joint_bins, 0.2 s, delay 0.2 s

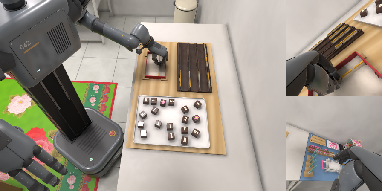R joints 28 76 17 119 -102 102 -148, 461 -258 455, 1 -1 -100, 100 0 1, 96, tips 17 -13 122, 29 106 123, 6 107 125, -18 107 121. L joints -42 24 6 130 5 -56 35, 337 454 38, 1 0 -100, -87 -49 -1, 0, tips 16 -38 123, 24 -55 125, 6 -55 124, -14 -43 56. Torso joints 712. Camera 731 -229 890, -34 44 -83, 82 57 -3

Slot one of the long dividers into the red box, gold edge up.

128 128 128 128 128 128 128 255 128 128 128 128 128 128 128 128 128 128 128 128 130 134 134 135 137 118 128 29 128 131 128 129 124 128 128 124 128 128 128 128 128
